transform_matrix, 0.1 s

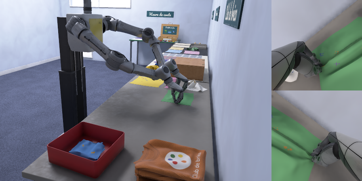R 805 -122 17, 1 0 -100, 100 -3 1, 0, tips 17 43 135, 27 54 136, 6 57 136, -11 51 131. L 812 118 17, 1 -1 -100, -100 3 -1, 0, tips 17 -40 135, 26 -52 135, 4 -51 135, -11 -51 131. Base. Camera 957 -1586 586, -28 90 -33, 95 31 3
right matrix: 0.028 1.000 0.012 0.805 1.000 -0.028 -0.002 -0.122 -0.002 0.012 -1.000 0.017; gripper: 0.000; thumb: 0.017 0.043 0.135; index: 0.027 0.054 0.136; middle: 0.006 0.057 0.136; ring: -0.011 0.051 0.131
left matrix: -0.030 -0.999 0.013 0.812 -1.000 0.030 -0.007 0.118 0.006 -0.013 -1.000 0.017; gripper: 0.000; thumb: 0.017 -0.040 0.135; index: 0.026 -0.052 0.135; middle: 0.004 -0.051 0.135; ring: -0.011 -0.051 0.131
base: 0.000 0.000 0.000

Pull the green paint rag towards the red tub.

right matrix: 0.029 1.000 0.008 0.806 1.000 -0.029 -0.004 -0.122 -0.003 0.009 -1.000 0.020; thumb: 0.022 0.076 0.118; index: 0.020 0.036 0.127; middle: 0.006 0.046 0.130
left matrix: -0.029 -1.000 0.011 0.813 -1.000 0.029 -0.006 0.119 0.005 -0.011 -1.000 0.020; thumb: 0.020 -0.073 0.119; index: 0.019 -0.034 0.126; middle: 0.005 -0.043 0.130; ring: -0.011 -0.052 0.131
